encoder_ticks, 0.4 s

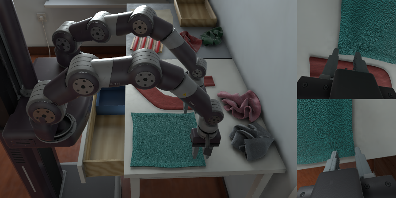R joints 1 50 21 64 1 45 -91, 560 -192 181, -1 1 -100, 100 0 -1, 37. L joints -16 66 -4 72 0 46 -74, 562 48 176, -1 0 -100, -100 -1 1, 35. Torso joints 673. Base. Camera 316 -795 1015, 5 74 -67, 100 -5 2
2054,2619,2283,2780,2055,2559,1014,37,1868,2795,2003,2869,2046,2576,1211,35,673,0,0,2048

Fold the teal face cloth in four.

2058,2633,2290,2777,2055,2542,1010,37,1864,2805,2012,2872,2053,2553,1204,38,673,0,0,2048
